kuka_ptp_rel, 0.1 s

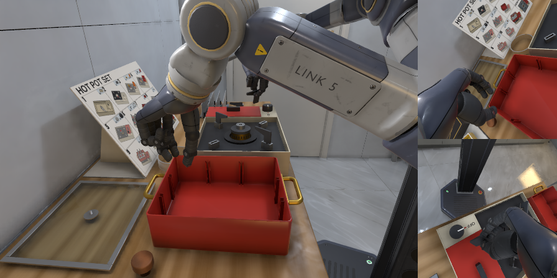R joints 27 76 -82 89 96 -99 -78, 403 -92 166, 17 -26 -95, -77 57 -29, 0, tips 15 39 124, 23 54 125, 6 54 125, -10 43 56, -22 42 51. L joints 102 57 -69 106 76 -81 -22, 383 431 193, 0 0 -100, -97 26 0, 24, tips 15 -27 124, 24 -66 125, 7 -66 125, -10 -40 66, -21 -39 60. Torso joints 608. Base. Camera 161 735 399, 42 -80 -43, -89 -45 -5

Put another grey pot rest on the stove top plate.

R: PTP_REL {A1 -4.38, A2 0.95, A3 -0.61, A4 1.12, A5 -0.29, A6 0.22, A7 2.47}
L: GRIP(24.3)
